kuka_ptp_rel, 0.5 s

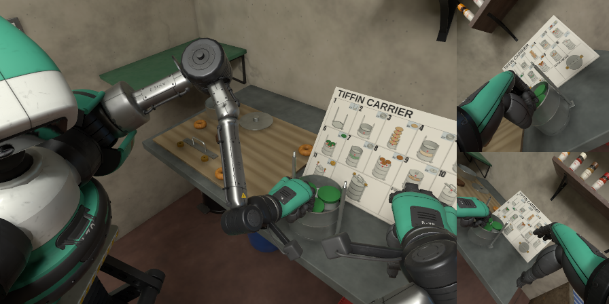R joints 84 7 -37 48 88 -75 -50, 651 37 278, 8 38 -92, 20 90 39, 96, tips 15 -12 123, 21 106 124, 4 106 125, -13 107 122, -28 104 102. L joints 122 23 -133 112 52 -103 135, 530 205 142, 30 44 -85, -59 -62 -53, 0, tips 21 -44 80, 17 -48 125, 6 -43 74, -10 -40 66, -22 -39 60. Torso joints 236. Base. Camera 483 -313 706, -19 78 -60, 98 16 -10

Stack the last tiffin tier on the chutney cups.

R: PTP_REL {A1 0.04, A2 0.01, A3 0.06, A4 -0.21, A5 0.07, A6 -0.05, A7 -0.17}
L: PTP_REL {A1 10.14, A2 24.55, A3 7.93, A4 3.44, A5 2.55, A6 11.26, A7 -25.88}
